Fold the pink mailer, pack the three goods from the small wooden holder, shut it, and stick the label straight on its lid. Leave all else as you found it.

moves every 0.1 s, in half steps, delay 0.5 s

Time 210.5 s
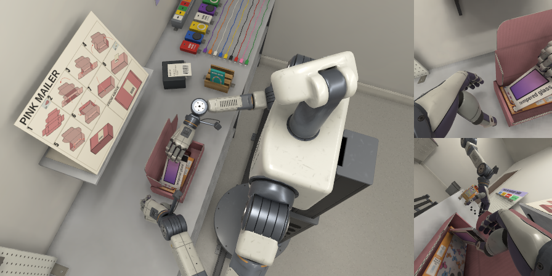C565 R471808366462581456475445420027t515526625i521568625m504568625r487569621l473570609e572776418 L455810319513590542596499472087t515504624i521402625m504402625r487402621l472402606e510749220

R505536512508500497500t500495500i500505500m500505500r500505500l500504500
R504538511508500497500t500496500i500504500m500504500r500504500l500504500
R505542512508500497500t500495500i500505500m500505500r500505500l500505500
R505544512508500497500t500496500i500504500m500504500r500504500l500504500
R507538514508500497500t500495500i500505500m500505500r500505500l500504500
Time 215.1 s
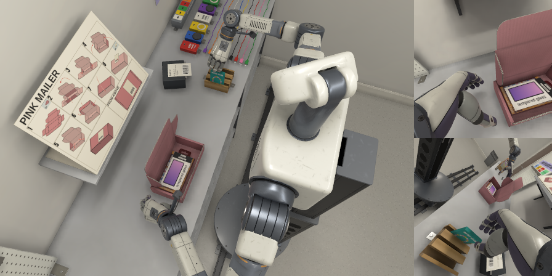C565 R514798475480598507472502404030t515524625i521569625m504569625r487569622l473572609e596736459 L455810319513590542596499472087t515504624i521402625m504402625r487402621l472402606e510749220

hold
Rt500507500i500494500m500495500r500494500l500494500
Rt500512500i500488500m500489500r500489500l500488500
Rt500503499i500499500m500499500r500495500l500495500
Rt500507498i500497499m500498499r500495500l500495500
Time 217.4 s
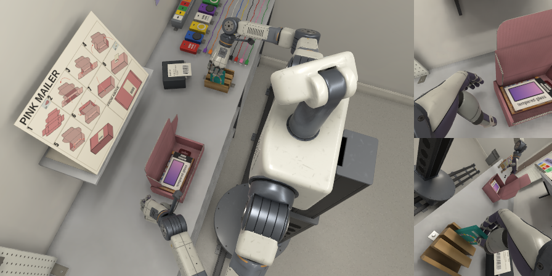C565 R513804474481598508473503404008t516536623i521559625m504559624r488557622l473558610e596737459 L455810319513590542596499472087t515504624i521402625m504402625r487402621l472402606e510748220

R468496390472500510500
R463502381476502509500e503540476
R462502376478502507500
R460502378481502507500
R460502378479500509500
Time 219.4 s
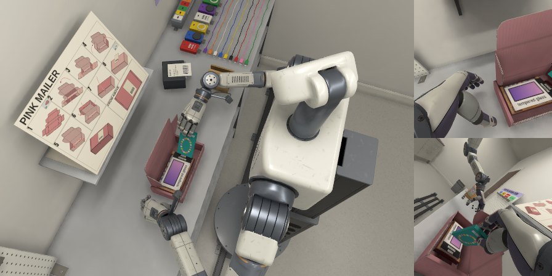C565 R479794382464584460475450417008t516537623i521560625m504559624r488557622l473558610e578770431 L455810319513590542596499472087t515504624i521402625m504402625r487402621l472402606e510749220

R500500500
Rr500499499
hold
R498502496
R488514477499498502500
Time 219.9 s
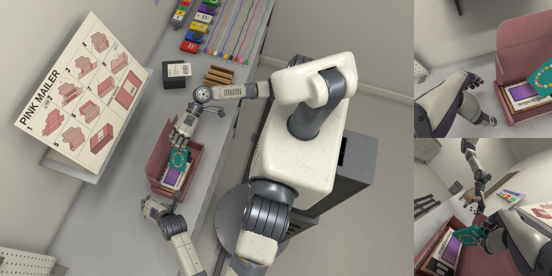C565 R474796372463583459476449418008t515536623i521559625m504559624r488557621l473557610e574772427 L455810319513590542596499472087t515504624i521402625m504402625r487402621l472402606e510749220

R477530456496494502500
R472540447496492502500
R476540455496494502500
R484538470499496502500
R493532486t501508497i500494498r500499500
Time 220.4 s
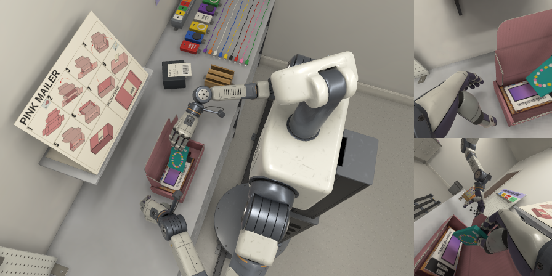C565 R474796372463583459476449418008t515536623i521559625m505559624r487557621l473557610e574773426 L455810319513590542596499472087t515504624i521402625m504402625r487402621l472402606e510749220

R500522494500502500500t500503499i500498499
R501512498498504499500t500499500i500501500m500501500r500501500l500501500
R501506498498506499500t500498500i500502500m500503500r500503500l500503500
R500506500498506499500t500499500i500501500m500501500r500501500l500501500
R503508500497506500500t500498500i500502500m500503500r500503500l500503500
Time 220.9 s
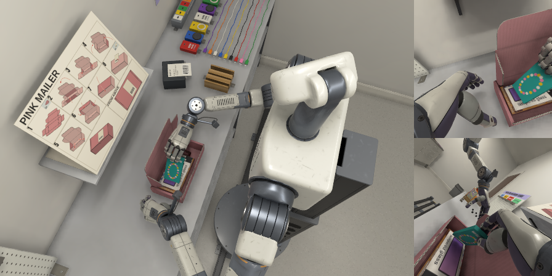C565 R469805362464582455480446418008t515536623i521559625m505559624r487557621l473557610e567776419 L455810319513590542596499472087t515504624i521402625m504402625r487402621l472402606e510749220

R503508503497506500500t500494500i500506500m500506500r500508500l500508500
R503512505t500492500i500506500r500509500l500511500
R504514511t500493501i500505500m500505501r500507500
R505522512t500494501i500505500m500505501r500505500l500508500
R507524514501500498500t500494500i500506500m499506500r500505500l500507500
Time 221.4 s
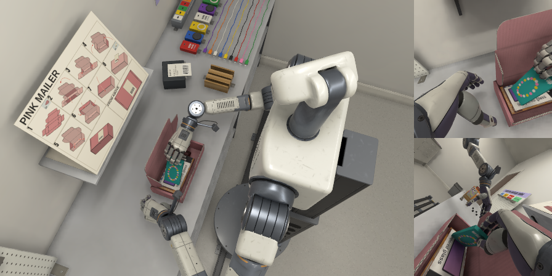C565 R469808362463582456477446419012t515534624i521561625m505561624r487559621l473559610e569776417 L455810319513590542596499472087t515504624i521402625m504402625r487402621l472402606e510749220

R507526514504500498500t500495500i500505500m499505500r500505500
R505526515t500495500i500504500m500504500r500504500l500504499
R505528512507500498500t500495500i500504500m500504500r500504500l499504499
R505530512508500497500t500495500i500505500m500505500r500505500l499505500
R505532510511500496500t500496500i500504500m500505500r500505500l500504500
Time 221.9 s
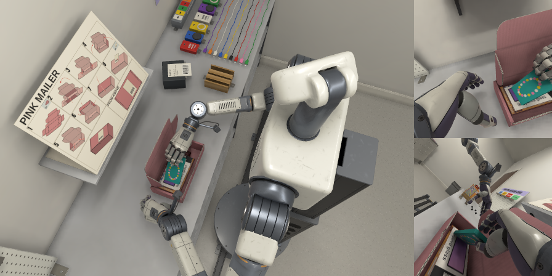C565 R470811364462581456475445420030t515524624i521570625m505570625r487570621l473572610e571776417 L455810319513590542596499472087t515504624i521402625m504402625r487402621l472402606e510749220

R504534511511500496500t500495500i500505500m500505500r500505500l500505500
R504536511511500496500t500496500i500504500m500504500r500504500l500504500
R504536514510500495500t500495500i500505500m500504500r500505500l500505500
R505530515511500496500t501496500i500504500m500504500l500502500
R507522517512500495500l500502500
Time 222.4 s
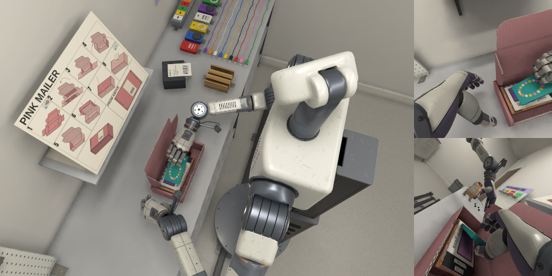C565 R471818367463584460474449418046t515517624i521577625m504577625r487578621l472580609e571776418 L455810319513590542596499472087t515504624i521402625m504402625r487402621l472402606e510749220

R505510512510500498500
hold
Rt500499500
hold
hold
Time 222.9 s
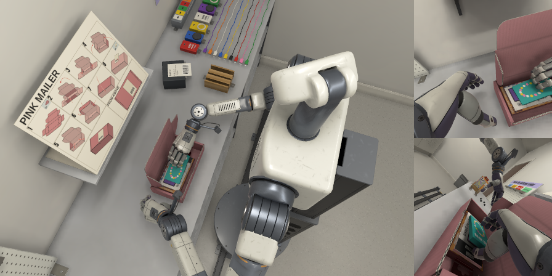C565 R472826370466588467473457414059t515510624i521584625m504584625r487584621l472586609e570776419 L455810319513590542596499472087t515504624i521402625m504402625r487402621l472402606e510749220

R500470500
R504438501
R510404501
R517394502500502497500
R521408518498510487500
R521436540497520479500
R519470557495526472500
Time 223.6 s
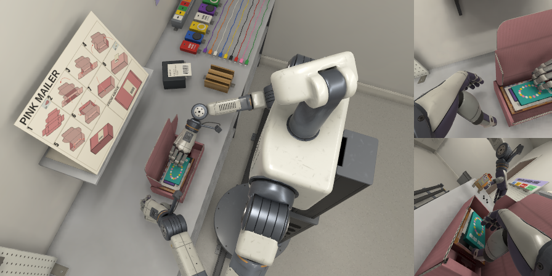C565 R473824371467589470473460413061t515509624i521584625m504585625r487585621l472587609e571775421 L455810319513590542596499472087t515504624i521402625m504402625r487402621l472402606e510749220

R516490564494530471500t500501500
R514502566494530471500
R514504566495530469500
R514506566495528469500
R514506566495528469500
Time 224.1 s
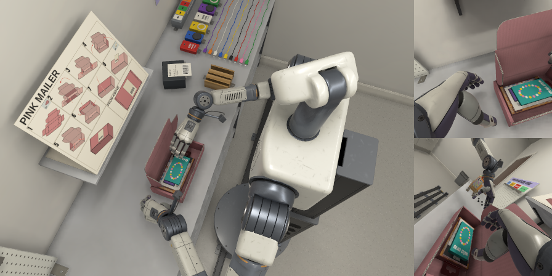C565 R477804376472592472462462415061t515509624i521584625m504585625r487585621l472587609e577771429 L455810319513590542596499472087t515504624i521402625m504402625r487402621l472402606e510749220

R515506568497528470500
R515504568497528470500i500499500m500499500l500499500
R516504567495530469500
R514504566495530469500
R514506566495528469500
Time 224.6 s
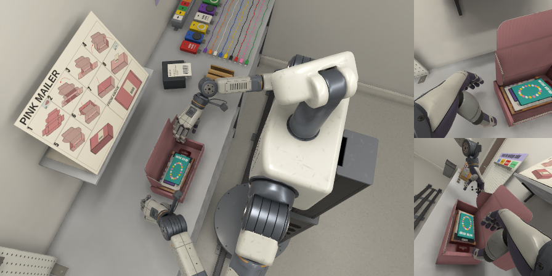C565 R481804391488595472435471429060t515509624i521584625m504585625r487585621l472587609e581767435 L455810319513590542596499472087t515504624i521402625m504402625r487402621l472402606e510749220

R513506564497528470500
R511504555497524476500e502490513
R510502540499518483500
R506502524499510489500
R502502513
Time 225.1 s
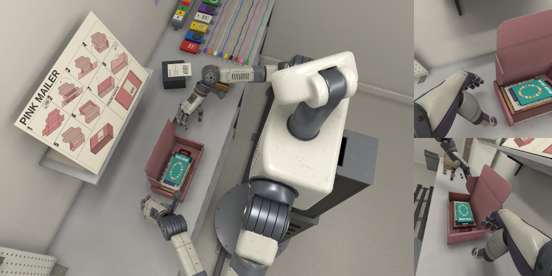C565 R485805407505595469415487448059t515509624i521584625m504584625r487585621l472586609e583762441 L455810319513590542596499472087t515504624i521402625m504402625r487402621l472402606e510749220

hold
hold
R500500500500500500500
hold
hold
